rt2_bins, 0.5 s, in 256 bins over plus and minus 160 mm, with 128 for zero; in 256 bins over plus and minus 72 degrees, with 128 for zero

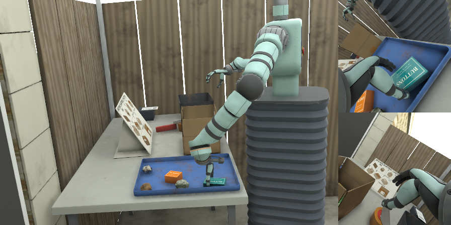R 388 -288 288, 34 47 -82, 77 36 53, 52, tips 13 7 104, 18 71 105, 3 72 105. L 242 422 29, 0 0 -100, -12 99 0, 68, tips 13 1 104, 17 -79 105, 4 -79 105. Base. Camera -116 1678 660, 36 -90 -25, -93 -35 -8

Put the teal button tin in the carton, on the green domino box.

0 128 128 128 128 128 128 93 128 128 128 128 128 128 128 128 128 129 125 122 128 128 128 41 128 128 128 128 128 128 128 128 128 128 128 128
